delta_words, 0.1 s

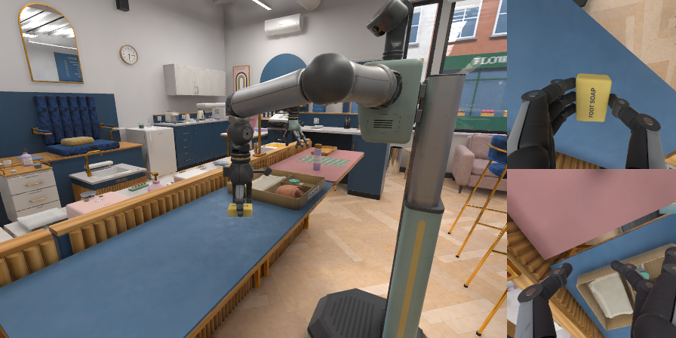R 229 251 1457, -1 100 0, 61 0 -79, 59, tips 0 -39 145, 23 102 129, 0 37 146, -23 103 129. L -40 322 716, -1 100 -2, -3 -2 -100, 43, tips 0 32 145, 23 -29 147, 0 -29 146, -23 -29 147. Base. Camera 437, 0 27 96, 100 0 0

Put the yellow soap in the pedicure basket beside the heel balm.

R right 0 tipaway 0 open 1t500499500i500500500m500500500r500499500 L right 4 up 9 away 7 tipaway 0 close 15t500485497i500509498m500508499r500508498 B500500500
